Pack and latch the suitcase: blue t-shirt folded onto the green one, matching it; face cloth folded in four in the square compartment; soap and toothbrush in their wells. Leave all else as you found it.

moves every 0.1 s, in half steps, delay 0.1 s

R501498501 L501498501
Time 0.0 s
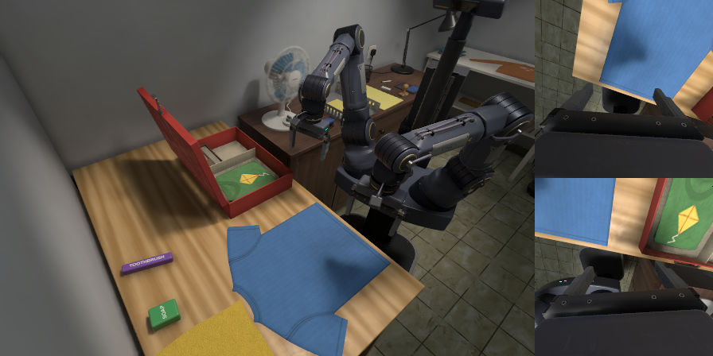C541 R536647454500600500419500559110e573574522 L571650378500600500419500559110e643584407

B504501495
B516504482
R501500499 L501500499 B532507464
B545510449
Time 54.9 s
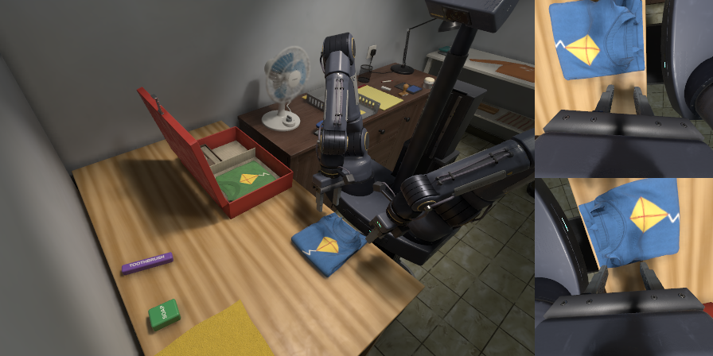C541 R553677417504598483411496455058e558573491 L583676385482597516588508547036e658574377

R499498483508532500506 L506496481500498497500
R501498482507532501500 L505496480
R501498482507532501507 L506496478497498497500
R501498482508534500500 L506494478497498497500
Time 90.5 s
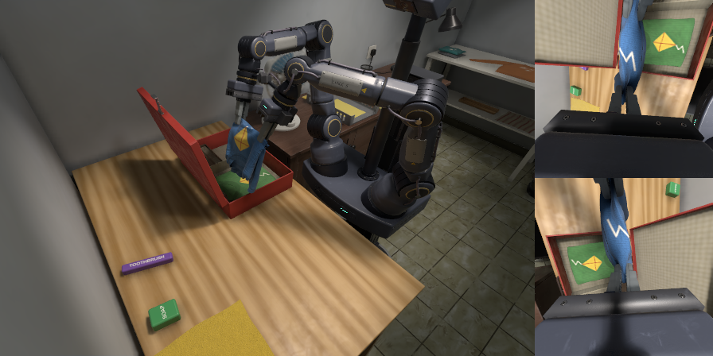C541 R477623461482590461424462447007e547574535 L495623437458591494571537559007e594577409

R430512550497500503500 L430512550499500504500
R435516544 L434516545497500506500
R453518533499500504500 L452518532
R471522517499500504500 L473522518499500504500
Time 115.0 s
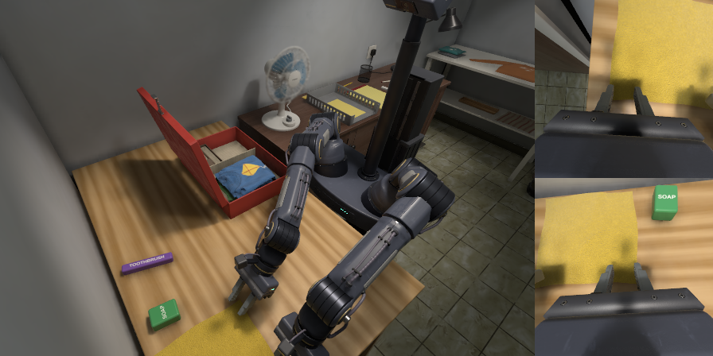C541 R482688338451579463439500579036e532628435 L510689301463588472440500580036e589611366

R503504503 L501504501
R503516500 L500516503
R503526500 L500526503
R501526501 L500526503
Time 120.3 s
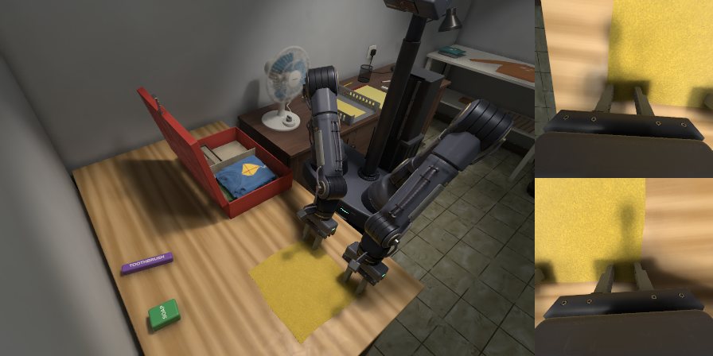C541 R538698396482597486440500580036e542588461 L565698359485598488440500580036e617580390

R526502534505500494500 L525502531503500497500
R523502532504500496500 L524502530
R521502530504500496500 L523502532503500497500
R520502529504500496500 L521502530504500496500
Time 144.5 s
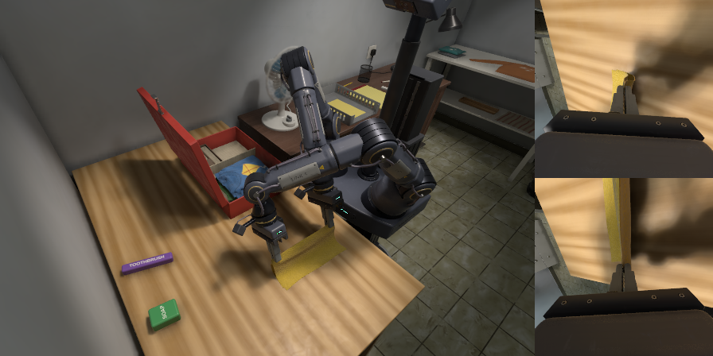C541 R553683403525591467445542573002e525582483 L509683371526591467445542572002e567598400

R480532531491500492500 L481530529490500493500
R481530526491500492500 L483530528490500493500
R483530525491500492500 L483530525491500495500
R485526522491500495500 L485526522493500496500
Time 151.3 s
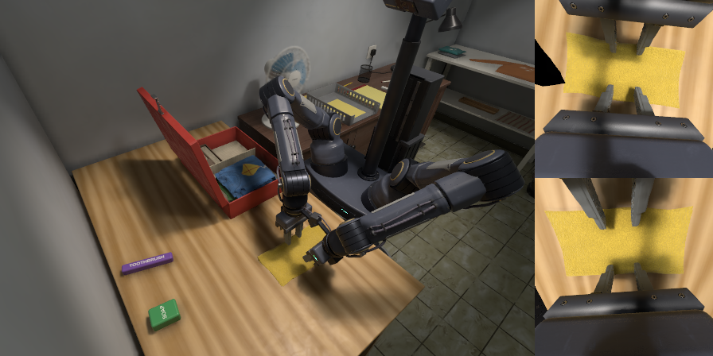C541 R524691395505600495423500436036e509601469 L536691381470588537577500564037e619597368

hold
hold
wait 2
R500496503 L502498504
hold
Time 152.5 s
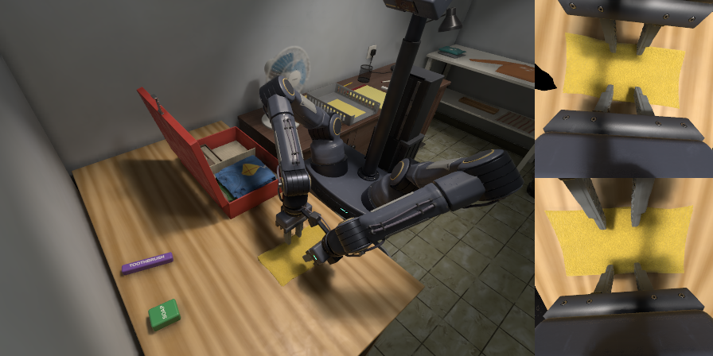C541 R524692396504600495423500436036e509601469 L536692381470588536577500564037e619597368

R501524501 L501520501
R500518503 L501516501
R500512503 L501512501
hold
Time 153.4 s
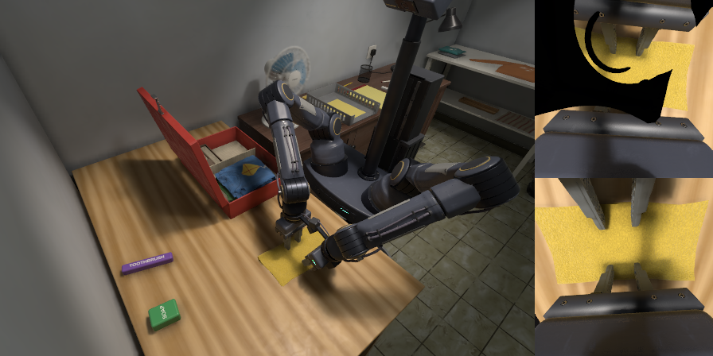C541 R524699396504600495423500436036e509603467 L536697381470588536577500564035e617599365

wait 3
R500500503500500500495 L500504503500500500495
hold
R500502503500500500495
hold
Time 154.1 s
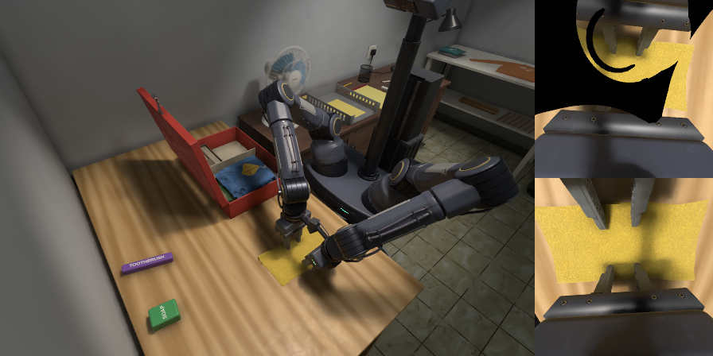C541 R524699396504600495423500436036e509603467 L536697381470588536577500564036e617600365

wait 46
R500500503500500500494 L500504503500500500495
hold
L502504504500500500495
hold
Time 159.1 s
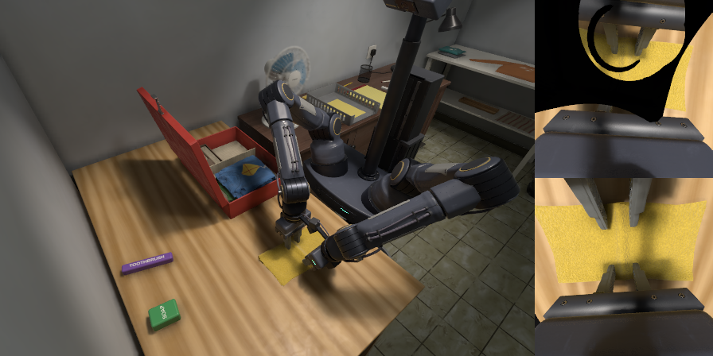C541 R524698396504600495423500436031e509603467 L536697381470588536577500564031e617600365

hold
L500504503
L500504503499500499497
hold
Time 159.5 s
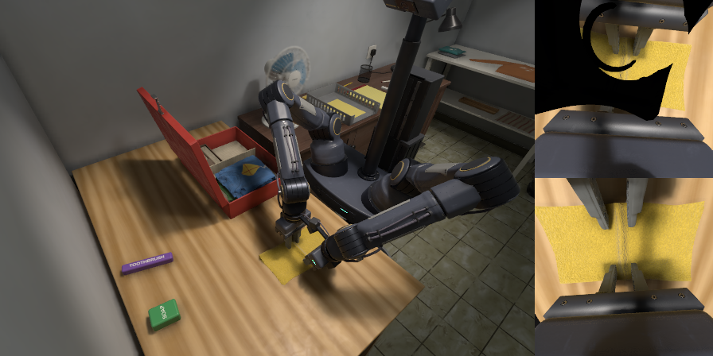C541 R524698396504600495423500436025e509603467 L536697381470588537577500564027e617600365

R500500503500500500495 L500504503500500500496
hold
hold
hold
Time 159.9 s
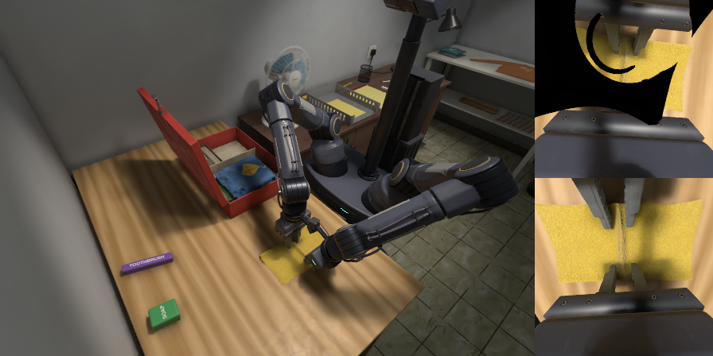C541 R524698396504600495423500436025e509603467 L536697381470588536577500564021e617600365

hold
hold
R500502503500500500494 L500504503500500500495
hold
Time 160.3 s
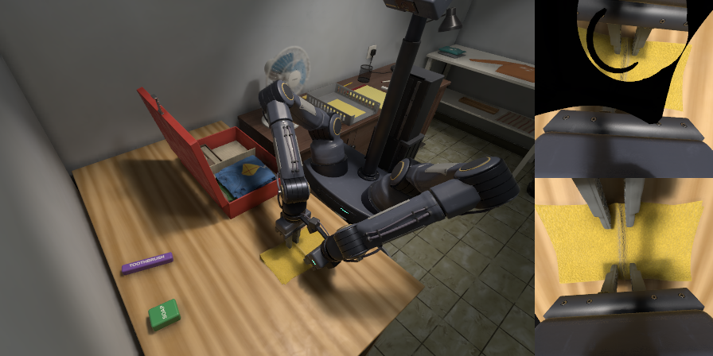C541 R524698396504600495423500436020e509603467 L536697381470588536577500564021e617600365

hold
hold
R500500503499500499495 L500504503499500499494
L499504504
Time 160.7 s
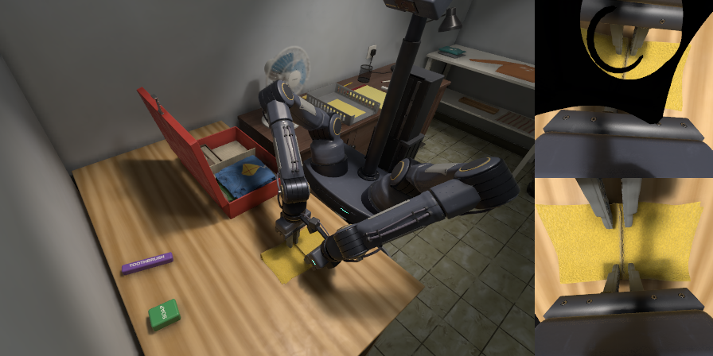C541 R524699396504600495423500436015e509603467 L536697381470588537577500563016e617600365

R499502504
hold
R500500503500500500497 L502504504500500500497
R500502503 L500504506500500500497
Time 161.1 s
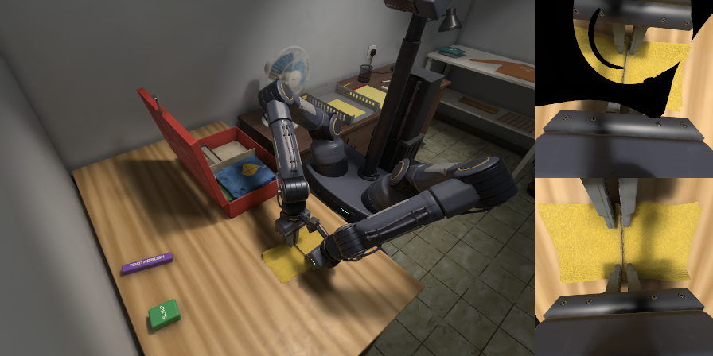C541 R524698396505600494423500436010e508603468 L536697381470588536577500563011e617599365

hold
hold
R500500503500500500495 L500504503500500500495
hold
R500502503 L500504506
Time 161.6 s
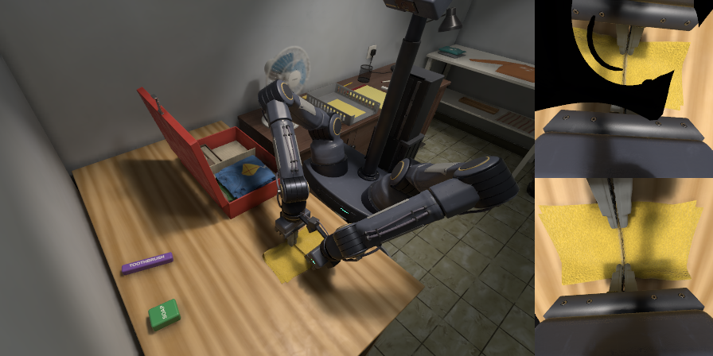C541 R524698396505600495423500436002e508603468 L536698381470588536577500564002e617599365

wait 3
R500496503 L502498504
R499492504 L500494506
R496492507 L496494510
R492496512 L492496512
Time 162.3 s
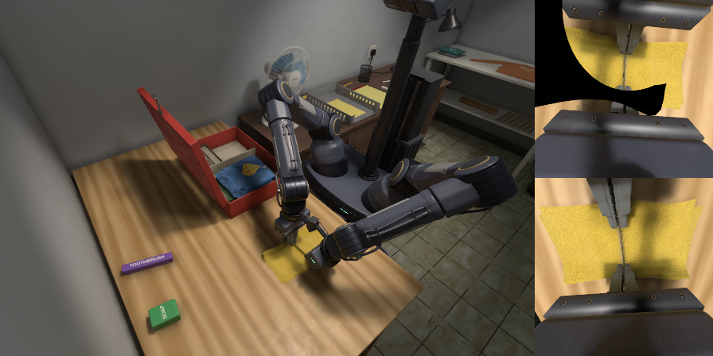C541 R523698397505600495423500436002e508603468 L536697382470588536577500564002e617599366

R493502510 L495502509
R497506506500500500511 L499506504500498500511
R501506501 L500506503
L501502501500500500500
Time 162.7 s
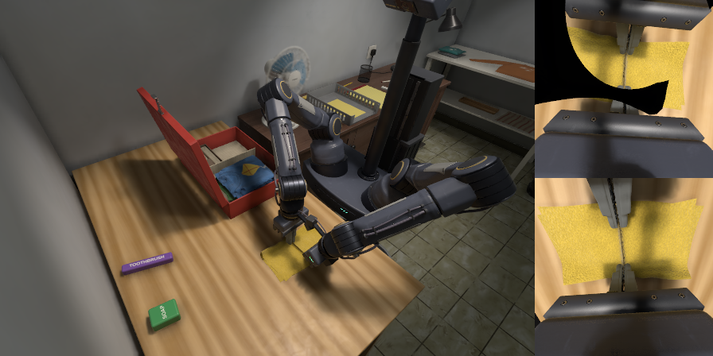C541 R522698398505600495423500436002e508603469 L535697383470588536577500564002e616599366

hold
hold
hold
R500500503500500500512 L501502501500500500512
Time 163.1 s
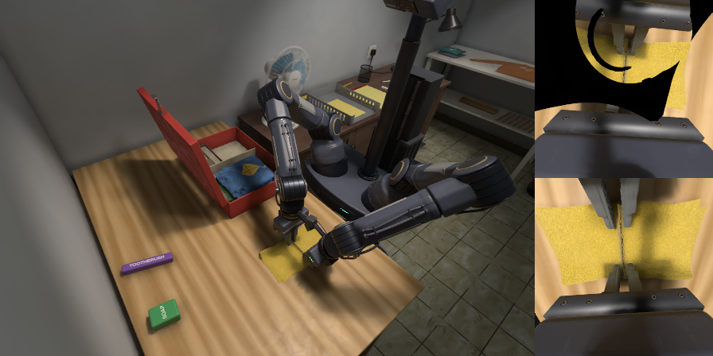C541 R522698398505600495423500436012e508603469 L535697383470588536577500564013e616599366

hold
hold
R500500500
R500500500499500501512 L502502504500500500512
hold
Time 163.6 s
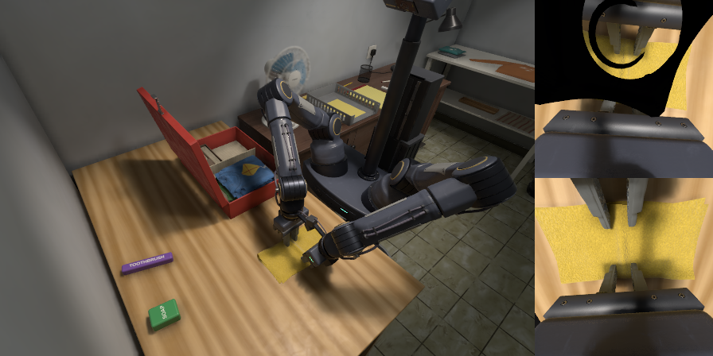C541 R522698398505600495423500436024e508603469 L535697383470588536577500564025e616599366

R500500503500500500500
hold
R501498501500500500504 L501500501500500497504
R503488500 L503490500
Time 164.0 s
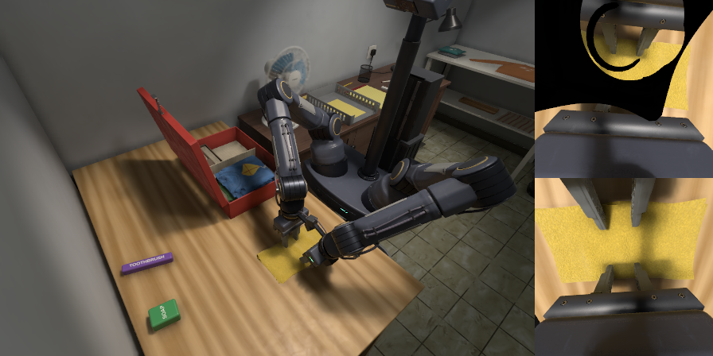C541 R522698398504600495423500436036e508603469 L535697383469588536577500564036e616599366

R504474498500500500504 L504478498500500500504
R506468497 L506468497
R505472494e500498503 L507470495
R504482496 L504482496
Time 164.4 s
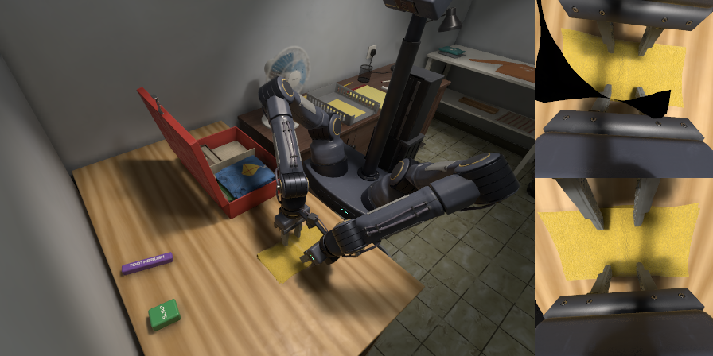C541 R523694397504600495423500436044e509601470 L535694382470588536577500564044e617597367

hold
hold
hold
R488500519501500501512 L501502501500500500512
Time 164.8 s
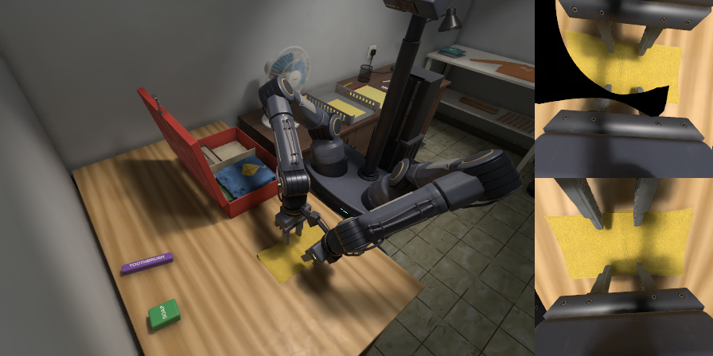C541 R523692396504600495423500436044e509601470 L536692382470588536577500564044e619597368

R479502532 L501508501
R483508525501500501500 L503514503
R493514510 L503516503
R500520503 L501518501
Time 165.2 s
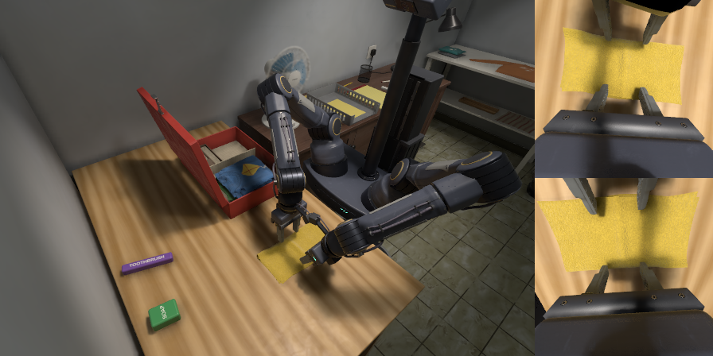C541 R520693401503600496423500436056e508600473 L536694382470588537577500564056e618597367

R500522503 L499518501
R500522503 L500516503
R501518501 L501512501
L501506501
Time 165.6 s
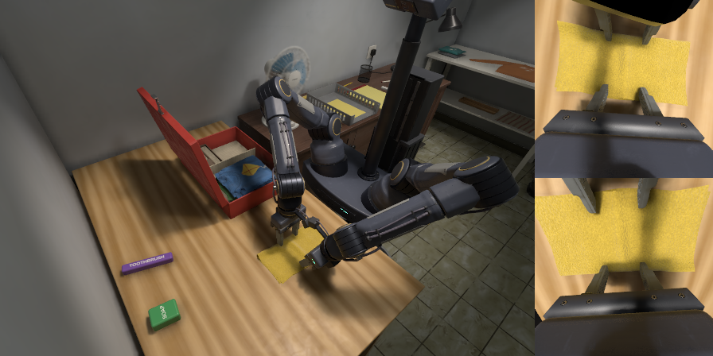C541 R520698401503600496423500436056e507602471 L536697382470588537577500564056e617599366

hold
R500502503
hold
R500502503500500500490 L501504501499500499490
R500502503500500500490 L501504501499500499490
R500502503500500500490 L501504501500500500490
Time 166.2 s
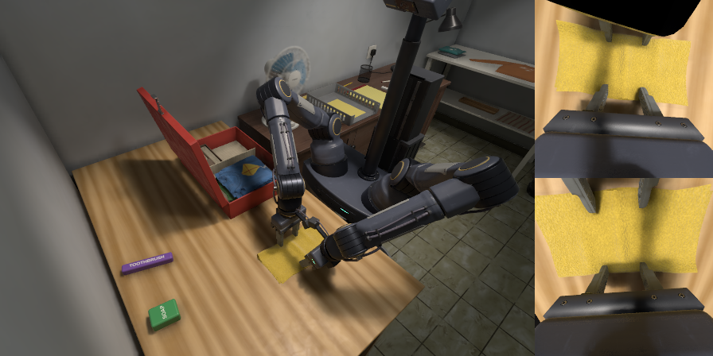C541 R520699401503600496423500436056e507602471 L536697382470588536577500564056e617599365

R501502501500500500490
L500504503500500500496
hold
R500502503500500500490 L503504503499500499490
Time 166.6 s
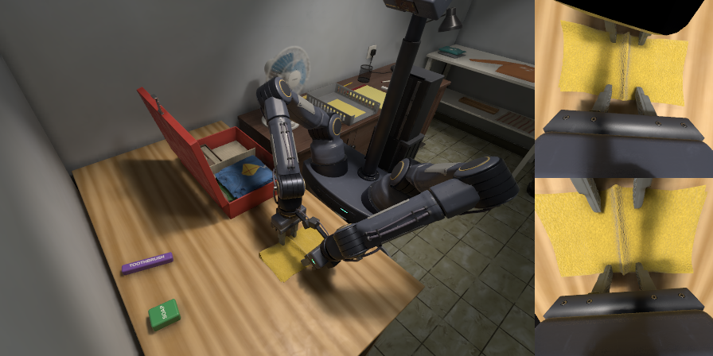C541 R520699401503600496423500436041e507602471 L536697382470588537577500564042e617600365

R500502503500500500490 L503504503499500499490
R500502503500500500496 L500504503500500500495
hold
R501502501500500500490 L501504501500500500490
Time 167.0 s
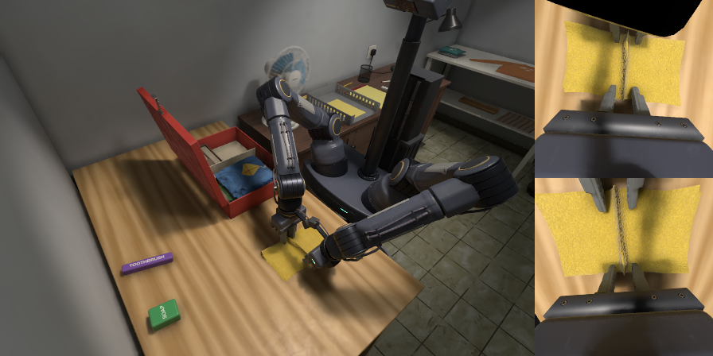C541 R520699401503600496423500436028e507602471 L536697382470588536577500564028e617599366

R500502503500500500490 L501504501500500500490
R500502503500500500495 L501504501500500500496
hold
L500504503499500499497
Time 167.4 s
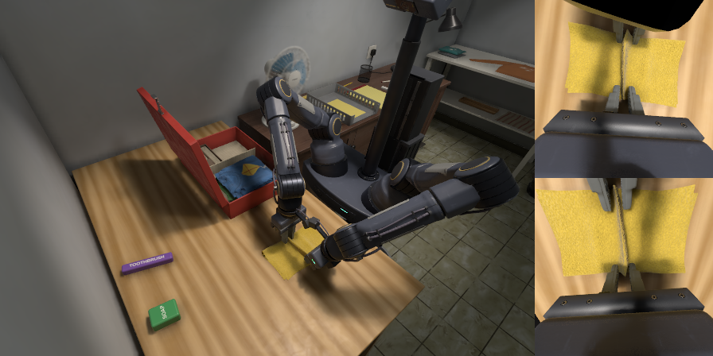C541 R520699401503600496423499436018e507602471 L536697381470588537577500564015e617600365

hold
hold
hold
hold
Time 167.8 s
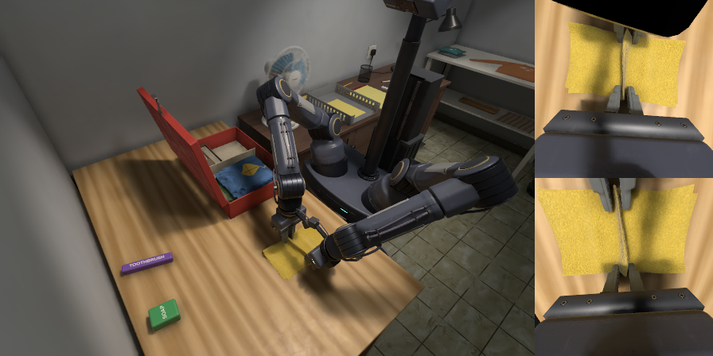C541 R520699401503600495423499436013e507602471 L536697382470588536577500564012e617599366

hold
R500502503501500499493 L503504503500500500494
R500502503501500499493 L503504503500500500494
R500504503500500500495 L501504501500500500494
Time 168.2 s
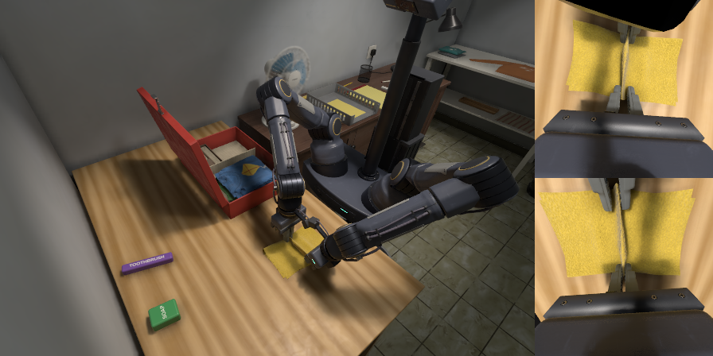C541 R520699401503600496423500436004e507602471 L536697382470588536577500564012e617599366

hold
L500504503500500500495
hold
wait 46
R500484503 L503488503
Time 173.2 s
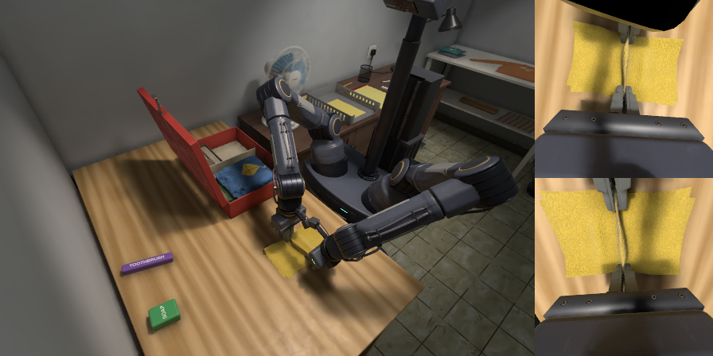C541 R520699401503600496423500437003e507602471 L536697381470588536577500564004e617599365

R500466503499500501500 L502468504499502501500
R500452503 L500454503
R502448504497500503500 L500450503496500502500
R500446503 L500448503
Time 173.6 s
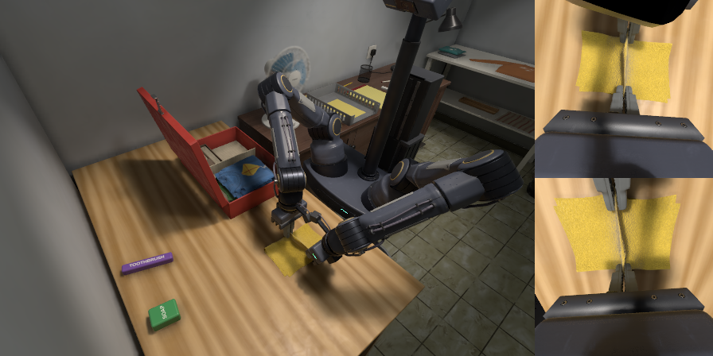C541 R520692401503600495423499437003e508599473 L536691382469588536577501563004e619597368

R500444506497500503500 L499444504497502503500
R499442507497502503500 L497442506499502504500
R499438507497502506500 L497438506496502504500
R498432511497502506500 L496430510496502504500
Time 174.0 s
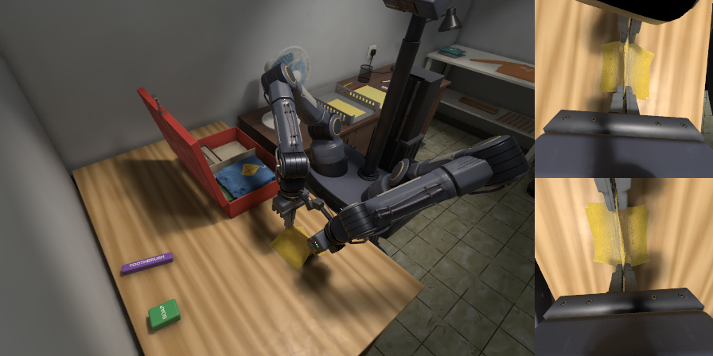C541 R520680402500600493422496437003e511594478 L536679382467588534578504563004e623591373

R496430516496502504500 L495430514496502504500
R494434519495502506500 L494434519495502506500
R493442523496502507500e509480538 L491442522495502506500
R487448532495500506500 L486448530497500506500
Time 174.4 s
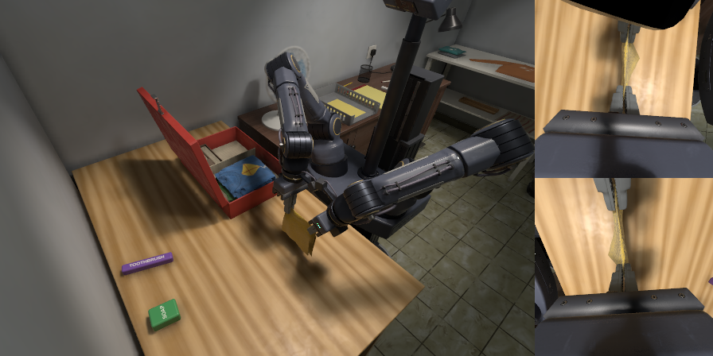C541 R519665405496599490422490438003e514588485 L534665385464588531578510561004e626585380

R481456542496500504500 L481454539497500506500
R474454552496502504500 L474454552496502504500
R467456562499502504500 L467456562496502504500
R461460570499500504500 L462462568496500504500
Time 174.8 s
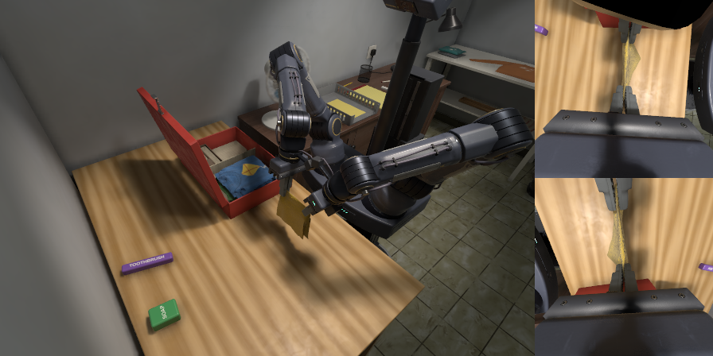C541 R514655414492599487422486439003e517583497 L529655394462587530578514560004e627582386

R458466575496500504500 L457466574496500504500
R454470580496502504500 L454468580496502504500
R453474581497502506500 L453474581497502506500
R453480579497502506500 L453482579497500506500
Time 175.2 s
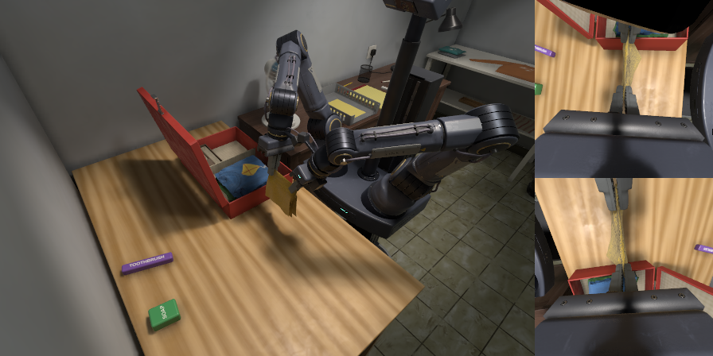C541 R505649430489598485422482440003e522579513 L520647410459587527578518559004e621581387

R453488579 L453488579497500506500
R454492577497500503500 L455492576e441506503
R454494574 L455494573499500501500e438508506
R454496574500500503500 L452494573499500501500
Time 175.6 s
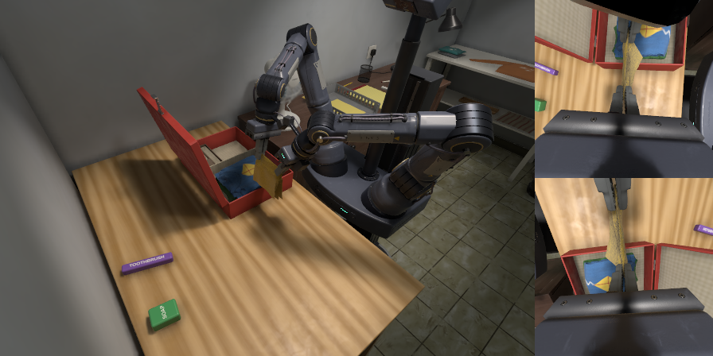C541 R494646446486597482422478441003e532576526 L509645427457586526578521559004e610581388

R454496574500500503500 L454496574497500503500
R451496574 L454496574
R451496574497500503500 L454496574499500504500
R452498573 L454498571
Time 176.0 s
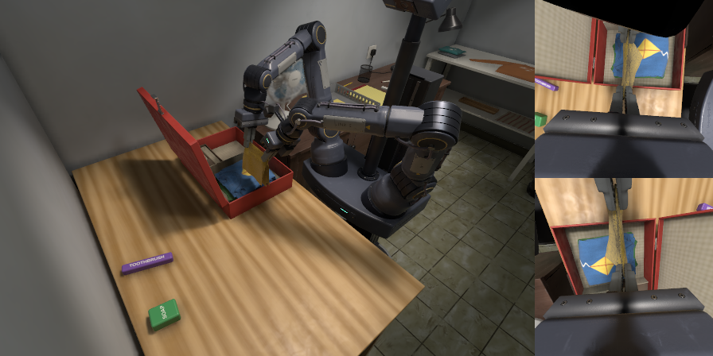C541 R483646462485597482423477441003e540575532 L499645442456586525578523559004e596583393

R452498573 L452498573
R451496572500502503500 L452498570499500501500
R452496570499502504500 L454498569497500503500
R454498569 L455496567
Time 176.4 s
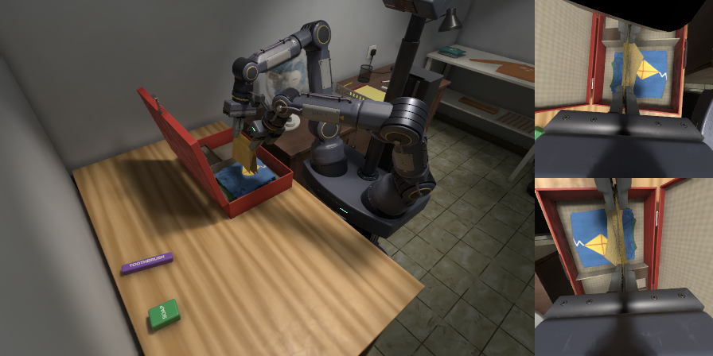C541 R473645478484597481423476442003e545574533 L488645458455586524577524559004e582585401

R453498566 L455496564499500504500
R453500563499500501500 L453498563
R455500561499500504500 L455500561499500504500
R455500561499500504500 L455502561
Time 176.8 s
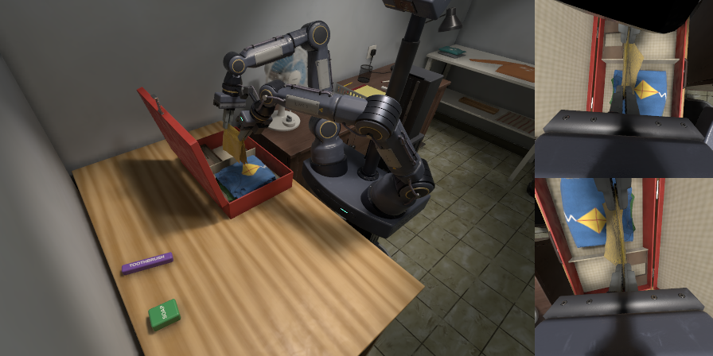C541 R462646491483596480423474442003e544574533 L477644472454585524577526558004e571589413

R455504561499500504500 L455504561497500503500
R454508559497500503500 L456506557497500503500
R459508554497500503500 L460508553499500504500
R461510548499500504500 L463510550499500504500
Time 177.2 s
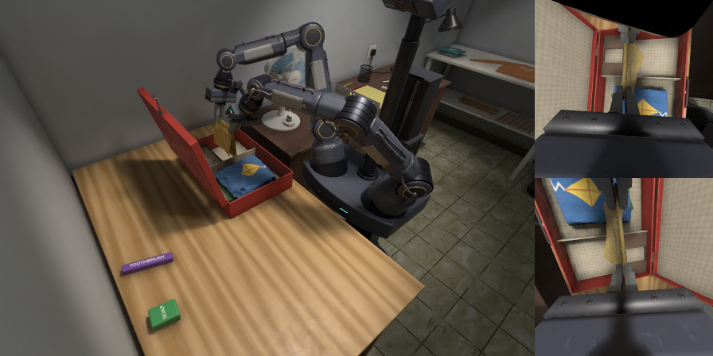C541 R452647504481596478424471442003e540575533 L467646485452585522577528558004e561596426

R465510544499500504500 L467512543499500504500
R469512537 L469512537
R472514531499500501500 L473514530497500503500
R476522527 L477522525
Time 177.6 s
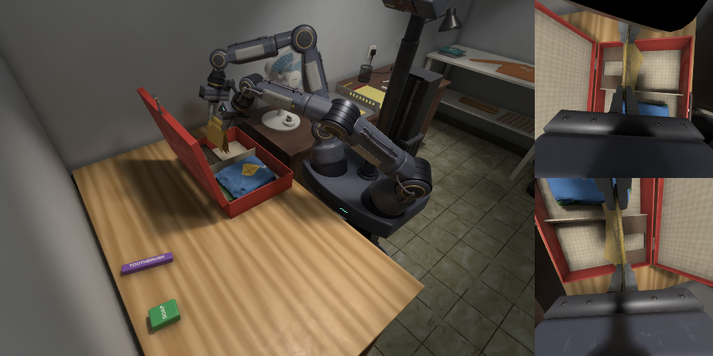C541 R444650513479595477424470442003e534577533 L459649494451584522576530558004e555604437

R483530522 L481530521
R484536518 L484538515
R488536513 L488538513
R493522507 L495522509
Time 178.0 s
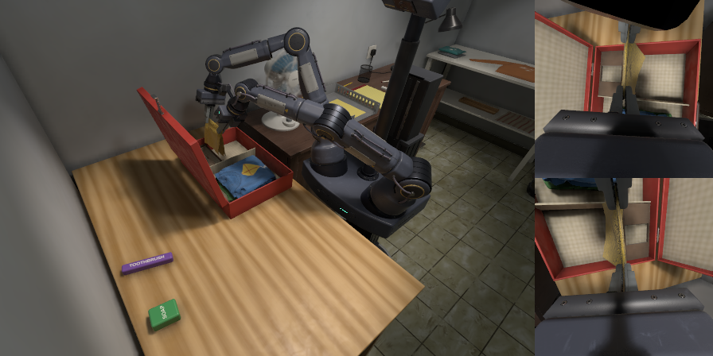C541 R439657518479595477424469442003e528580534 L454656498450584521576531557004e551611444

L500506503
hold
hold
hold
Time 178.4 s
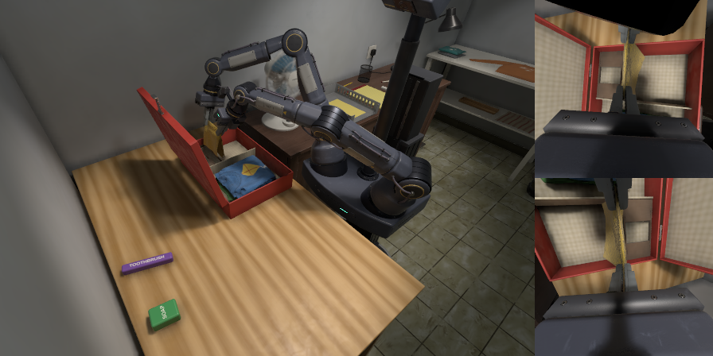C541 R439659518479595477424469442003e526580534 L454658499450584521576531557004e550613445

hold
R504498498 L506498497
hold
R504496498
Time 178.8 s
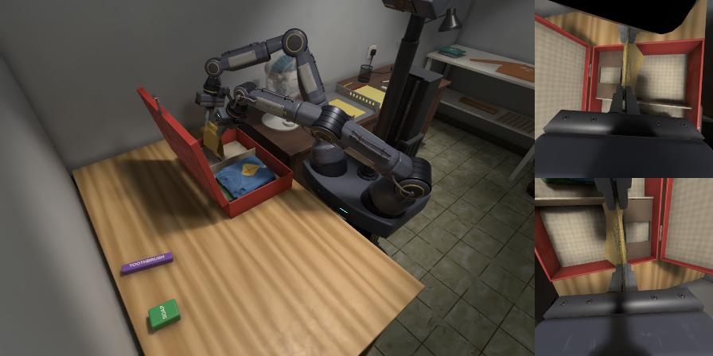C541 R439659518479595477424469442003e527580534 L454658498450584521576531557004e550613445

hold
hold
hold
hold
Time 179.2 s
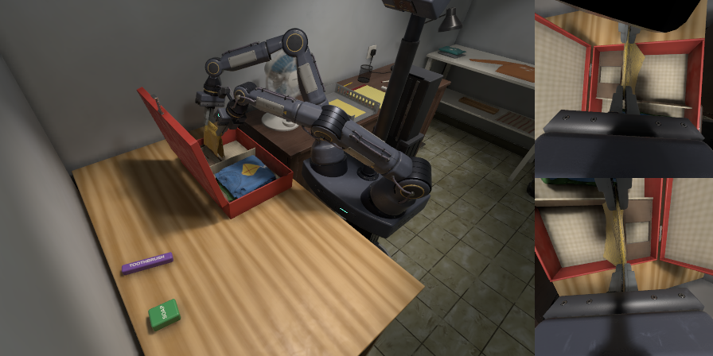C541 R439659518479595477424469442003e527580534 L454658498450584521576531557004e550612445

hold
hold
hold
R497504497497500503500 L500504497499500501500
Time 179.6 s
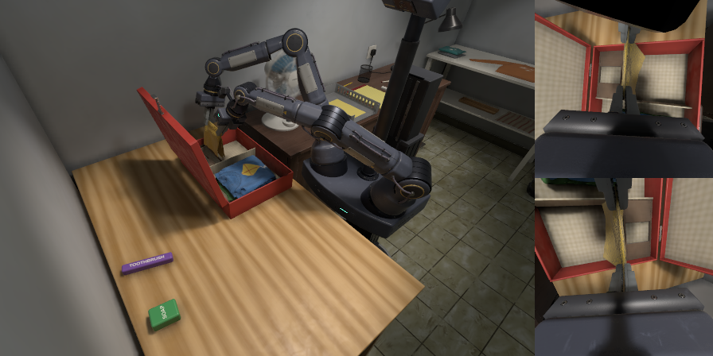C541 R439659518479595477424469442003e527580534 L454658498450584521576531557004e550612445

R491510495 L494510495497500503500
R490514493496500504500 L490514493499500504500
R490514493497500506500 L490516493497500506500
R494518495497500506500 L494518492496500504500
